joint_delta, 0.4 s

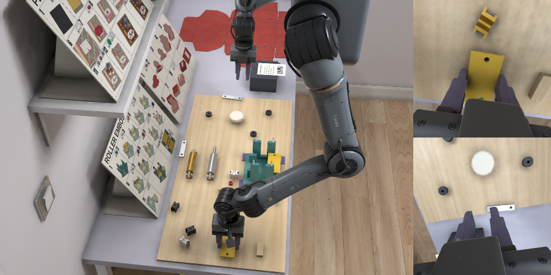R joints -21 50 -10 106 -66 -37 2, 245 -347 167, 0 14 -99, 100 0 0, 26. L joints -25 6 10 87 -20 -62 -78, 226 324 31, 0 0 -100, -100 0 0, 45. Torso joints 786. Base. Camera 108 1310 1498, 12 -70 -71, -99 -14 -3

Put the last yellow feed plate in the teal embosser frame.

L490494511530485480505489 B500500500
